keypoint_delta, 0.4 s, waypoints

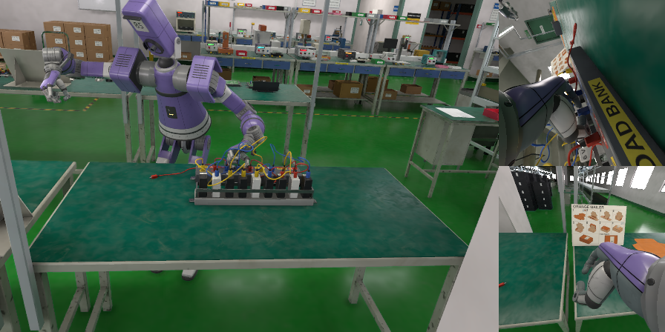R -730 428 1478, 47 87 -11, -26 1 -97, 9, tips 18 30 106, 18 64 108, 7 43 74, -10 40 66. L 1 633 1397, 19 37 -91, 98 0 21, 9, tips 17 -30 106, 18 -65 107, 7 -44 74, -10 -40 66. Base. Camera 692, 3 40 91, 100 -7 0

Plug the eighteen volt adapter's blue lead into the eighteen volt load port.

R500500500499500495501500504t500500500i500500500m500500500r500500499 L497483533506500502497500500t500500500i500500500m500500500r500500500 B500500500
